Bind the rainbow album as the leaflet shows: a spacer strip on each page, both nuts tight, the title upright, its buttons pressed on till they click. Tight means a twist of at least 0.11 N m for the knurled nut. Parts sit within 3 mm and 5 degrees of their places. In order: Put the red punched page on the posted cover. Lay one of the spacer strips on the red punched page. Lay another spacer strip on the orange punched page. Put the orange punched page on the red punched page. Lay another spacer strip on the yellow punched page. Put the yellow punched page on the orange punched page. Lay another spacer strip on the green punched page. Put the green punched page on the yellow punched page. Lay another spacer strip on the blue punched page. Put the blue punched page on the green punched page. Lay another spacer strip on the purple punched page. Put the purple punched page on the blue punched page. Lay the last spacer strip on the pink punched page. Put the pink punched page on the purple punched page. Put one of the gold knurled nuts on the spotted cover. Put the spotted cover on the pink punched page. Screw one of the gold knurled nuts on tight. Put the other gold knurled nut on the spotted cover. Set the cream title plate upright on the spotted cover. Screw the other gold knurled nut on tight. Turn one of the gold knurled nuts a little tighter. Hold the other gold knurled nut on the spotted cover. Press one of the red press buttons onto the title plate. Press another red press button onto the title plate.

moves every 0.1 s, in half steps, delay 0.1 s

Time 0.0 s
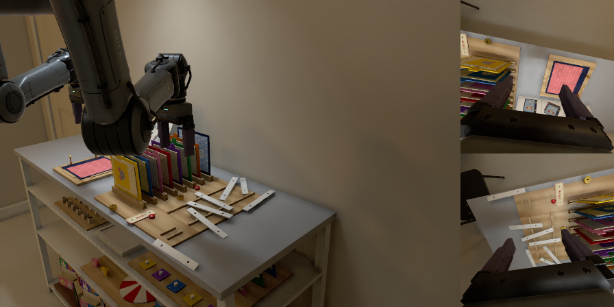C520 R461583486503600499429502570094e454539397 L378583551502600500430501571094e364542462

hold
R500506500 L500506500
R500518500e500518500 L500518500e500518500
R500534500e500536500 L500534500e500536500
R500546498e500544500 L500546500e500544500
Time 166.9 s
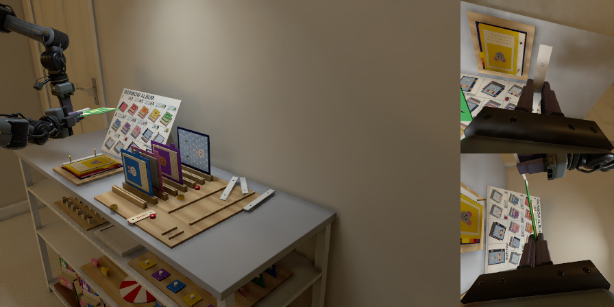C520 R366578567527503596490401506005e322545436 L336591614509599507429501571019e272497642

R487568513 L504536500496500502500
R485574515498502500500 L504538500496502502500
R483574515 L506540499
R487570511 L508540499496500502500
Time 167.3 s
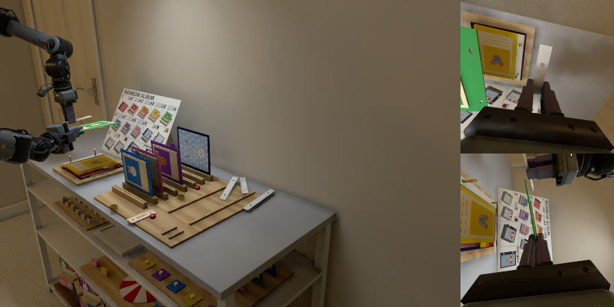C520 R363593570528504596490401507005e323549444 L336599614506600504430501571019e274501641

R493564507500500498500 L508542499496500504500
R496558502 L508542501496500504500
R498554500 L506540501496500502500
R498546500 L504534500498500502500e513512493
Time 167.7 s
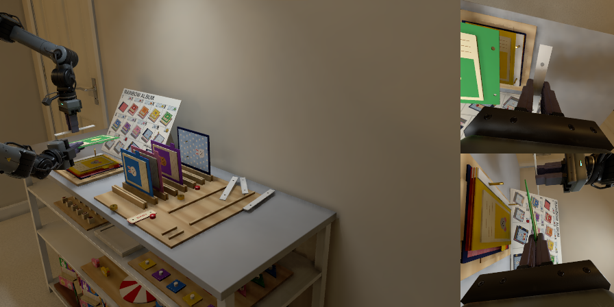C520 R362607572528503596489401507005e327553450 L338608614503600501430501571019e277506638

R500536500 L502528500498500502500e513508493
R500524500 L504518500
R500514500 L502512500
L500506500
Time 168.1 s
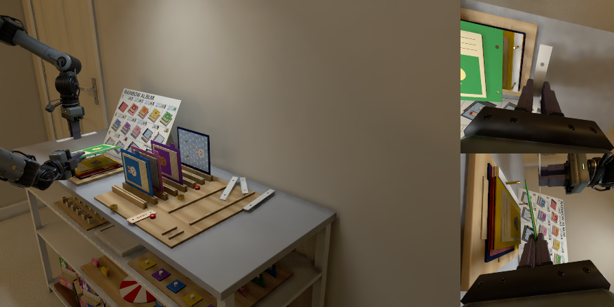C520 R361614572528503596489401507005e329554454 L339614614502600500430501571019e279508637

R500502500
hold
hold
R495500506
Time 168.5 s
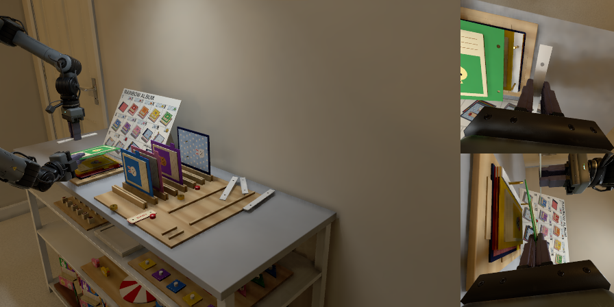C520 R361615572528504596489401507005e329554454 L339614614502600500430501571019e279508637

R487500511
R483500515500500502500
R483500513
R485502513
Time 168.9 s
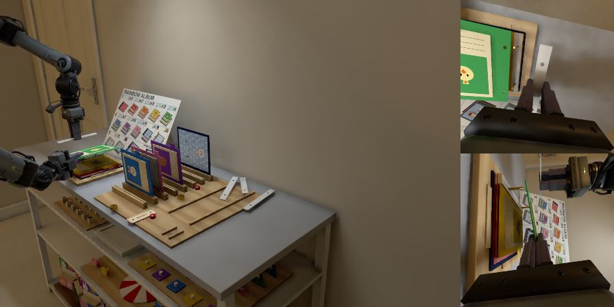C520 R358615574528504596490401507005e327554456 L339614614502600500430501571019e279508637

R487504511
R493504507
R498506502
R500506500500498500500
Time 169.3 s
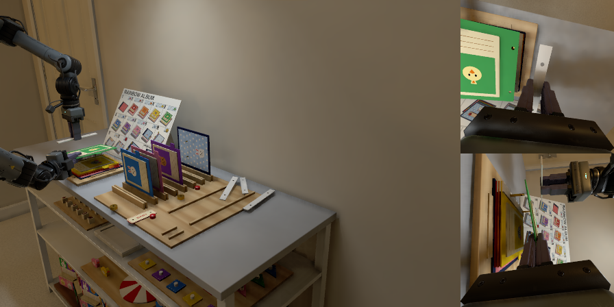C520 R356616576528504596490401507005e327555458 L339614614502600500430501571019e279508637

R500504500
R500504500
hold
hold
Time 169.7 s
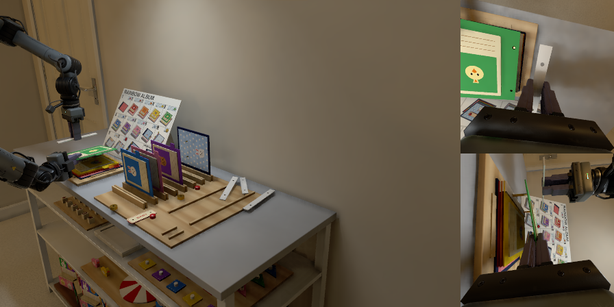C520 R356617576527504596490401507005e328555458 L339614614502600500430501571019e279508637

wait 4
R500502500
R500504500
R500504502
R500506502
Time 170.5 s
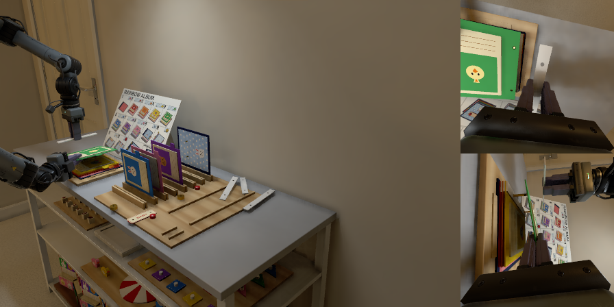C520 R356617576527504596490401507005e328555459 L339614614502600500430501571019e279508637

R500506500
R500504500
R500502500500500500500
hold
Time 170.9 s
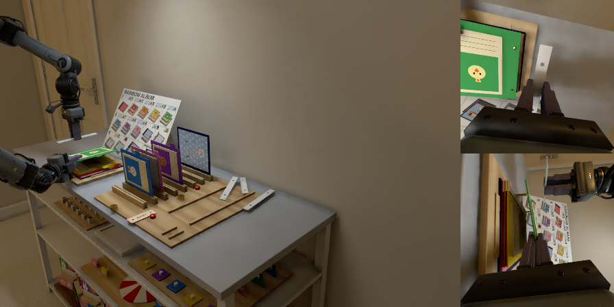C520 R356618576527504596490401507005e328555460 L339614614502600500430501571019e279508637

R500500500
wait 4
R502502498
hold
R500504498
R498506500
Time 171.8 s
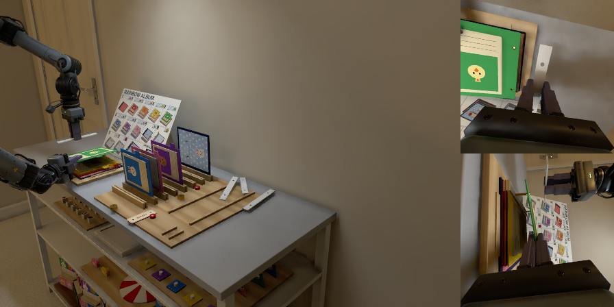C520 R357619576527504596490401506005e329555460 L339614614502600500430501571019e279508637

R500506500
R500506500
R502508498500500498500
R500510500498500496500
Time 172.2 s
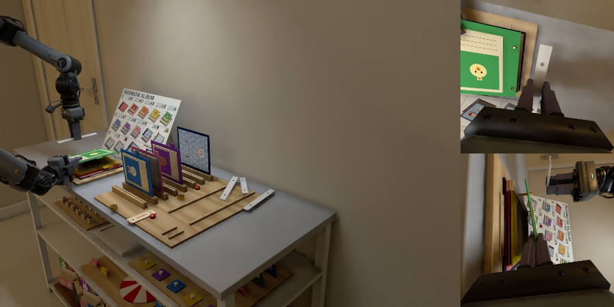C520 R356620576527504596490401506005e329556461 L339614614502600500430501571019e279508637

R502512500
R500510502498502498500
R500508500496502498500
R500506500
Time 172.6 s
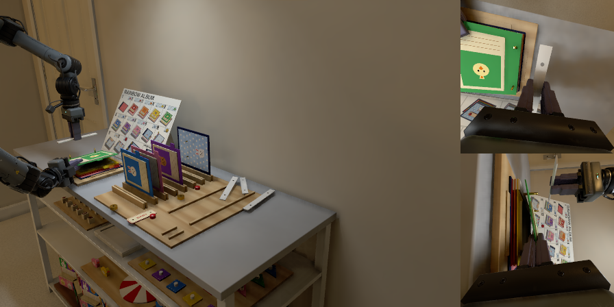C520 R356623576527505596488401509005e330556462 L339614614502600500430501571019e279508637

R500504500500500498500
hold
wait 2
R500500500500500500514
R500500500500500500508
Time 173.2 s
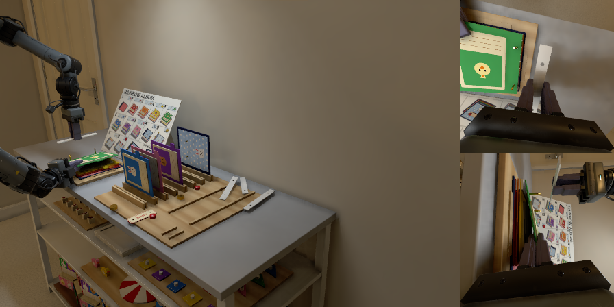C520 R356623576527505596487401509005e330556462 L339614614502600500430501571019e279508637

hold
hold
hold
hold
R498500498
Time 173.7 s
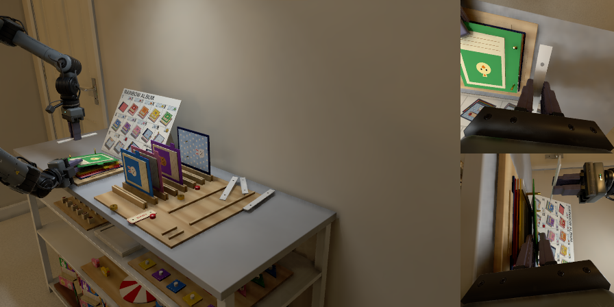C520 R356623576527505596487401509013e330556462 L339614614502600500430501571019e279508637

R496502494
R491502489
R489500487
R489500487
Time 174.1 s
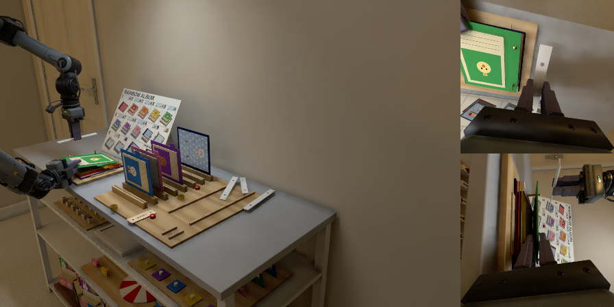C520 R355623574527505596487401509013e329556461 L339614614502600500430501571019e279508637

R489500487
R489502485 L504502496
R487502485 L507504485498500500500
R488500483 L514508477
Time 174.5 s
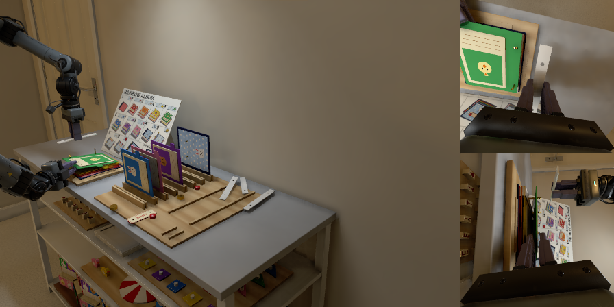C520 R352624571527505596487401509013e328555459 L339615614502600500430502571019e280508636

R488500483 L520510470
R488502481500500500504 L521512468
R486500479 L519514466
R488498483 L517514468498500500500
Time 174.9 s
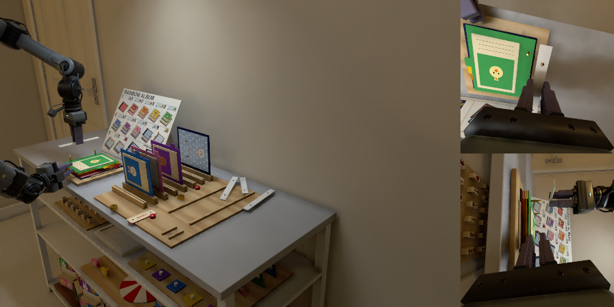C520 R349624567527505596487401509014e326554456 L344617606502600499430502571019e286512633

R493498489 L516514475498500498500
R497500494 L513514483
L505514490
L503512494
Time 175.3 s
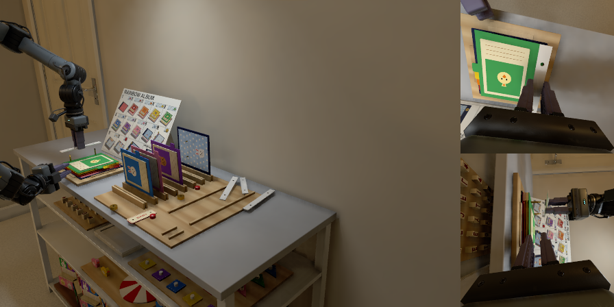C520 R348624565527505596487401509017e326553454 L346621602502600498430503571019e288515630

R500500500 L504512498
R500500500500500500503 L502510500
L500508500
hold
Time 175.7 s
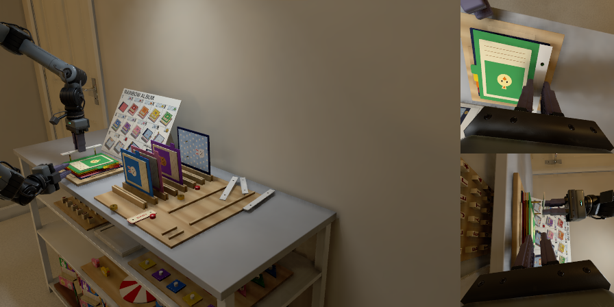C520 R348624565527505596487401509017e326553454 L347623601503600498430503571019e289516629

hold
R500500500500500500503
R500500500500500500495
hold
hold
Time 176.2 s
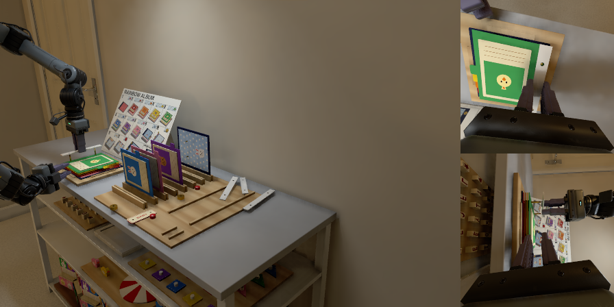C520 R348624565527505596487401509020e325553454 L347623601503600498430503571019e289516629

R500500500500500500505
hold
hold
L500502500e506494501
hold
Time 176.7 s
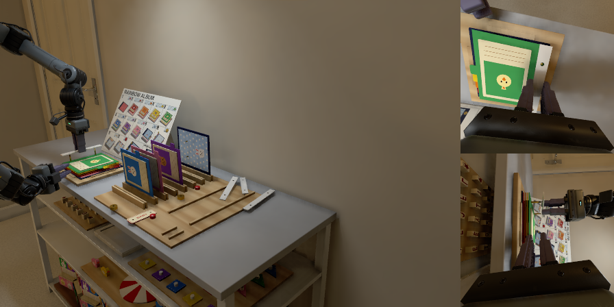C520 R348624565527505596487401509015e325553454 L347623601503600498430503571019e289515629

L500502500
L500504502
L500504502
L502502500
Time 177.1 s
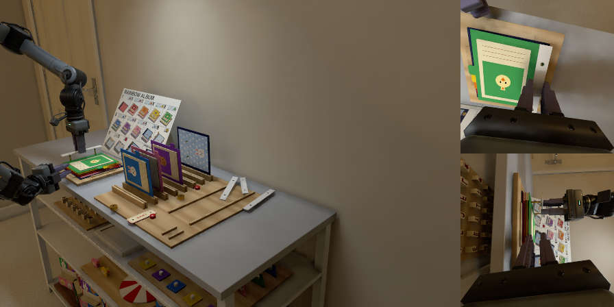C520 R348624565527505596487401509015e325553454 L347624602503600498430503571019e290515629

L502504500
L500506500
L500504500
L500504500
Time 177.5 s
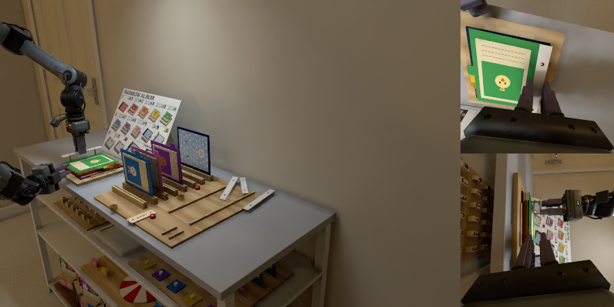C520 R348624565527505596487401509015e325553454 L347625602503600498430503571019e290516629

hold
hold
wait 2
L500500500502498500500
L502502500
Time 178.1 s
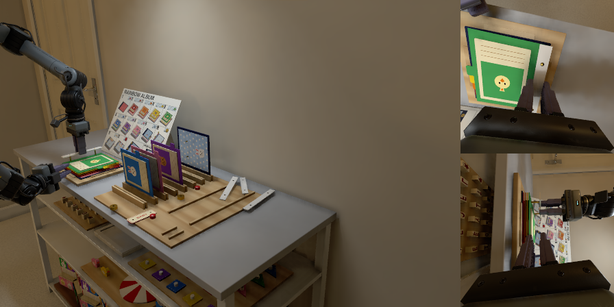C520 R348624565527505596487401509015e325553454 L347625602503600499429503571019e290516628

L502504500
L500504500
L500506500
L500506500
